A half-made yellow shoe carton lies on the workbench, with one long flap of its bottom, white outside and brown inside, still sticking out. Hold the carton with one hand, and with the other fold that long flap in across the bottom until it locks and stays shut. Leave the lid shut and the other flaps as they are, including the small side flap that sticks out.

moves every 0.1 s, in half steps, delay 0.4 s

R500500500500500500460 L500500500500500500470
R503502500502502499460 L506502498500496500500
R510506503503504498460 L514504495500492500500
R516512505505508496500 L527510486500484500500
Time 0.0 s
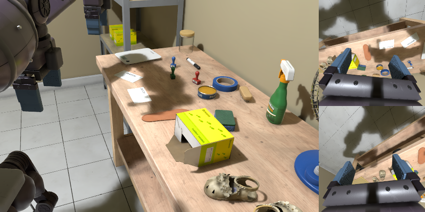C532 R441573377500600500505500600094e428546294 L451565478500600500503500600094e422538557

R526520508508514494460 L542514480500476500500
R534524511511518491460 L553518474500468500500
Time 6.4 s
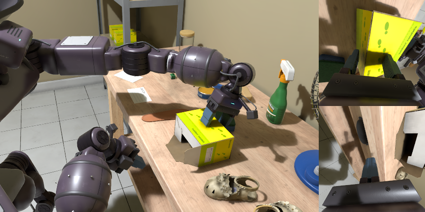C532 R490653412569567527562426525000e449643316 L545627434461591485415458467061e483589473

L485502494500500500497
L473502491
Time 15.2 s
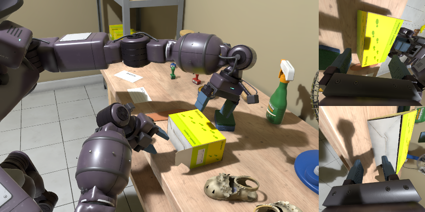C532 R502635417570567527562426524055e460634324 L542612433461591485416458467094e482582475

hold
hold
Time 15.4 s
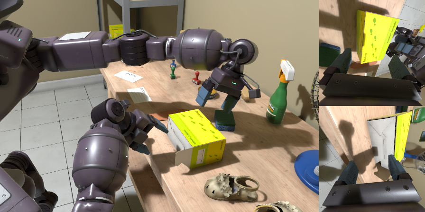C532 R500632416569567526563426524091e460632324 L542608433461591485416458467094e482580472

hold
hold
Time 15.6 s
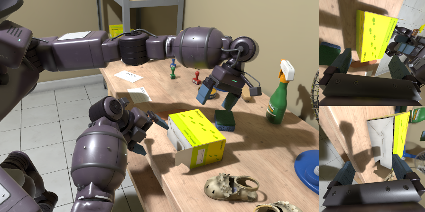C532 R499631416569567526563426524094e460631324 L542607433461591485416458467094e482579472

hold
hold
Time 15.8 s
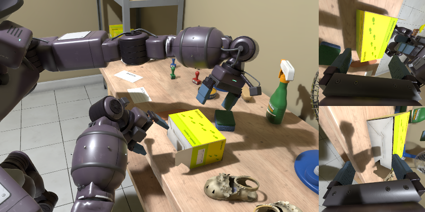C532 R499631416569567526563426524094e460631324 L543607433461591485416458467094e482579472

hold
hold
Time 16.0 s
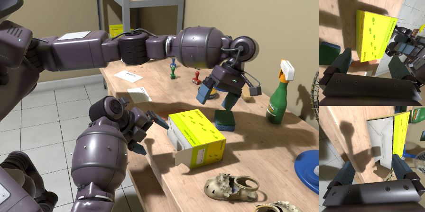C532 R499631416569567526563426524094e460631324 L543607433461591485416458467094e482579472

hold
hold
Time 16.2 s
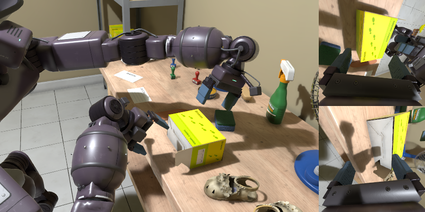C532 R499631416569567526563426524094e460631324 L543607433461591485416458467094e482579472

hold
hold
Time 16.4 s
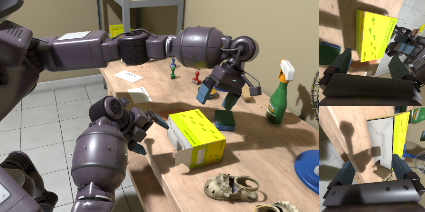C532 R499631416569567526563426524094e460631324 L543607433461591485416458467094e482579472

done
